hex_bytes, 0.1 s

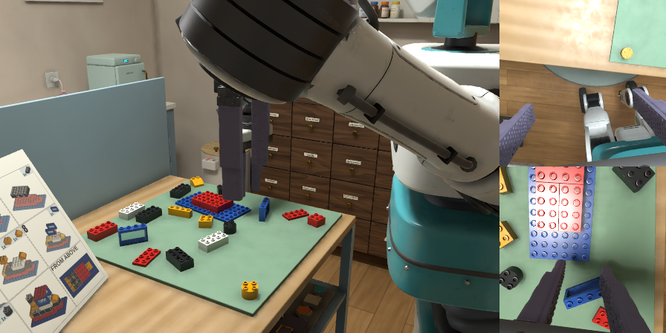R -3 437 1087, -1 100 0, 69 1 73, 45. L -3 209 581, 0 100 0, 26 0 97, 128. Base. Camera 1354, 0 33 94, 100 0 0

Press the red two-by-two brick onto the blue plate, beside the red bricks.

6F58688007F7801816A54800800800800800800000800800800
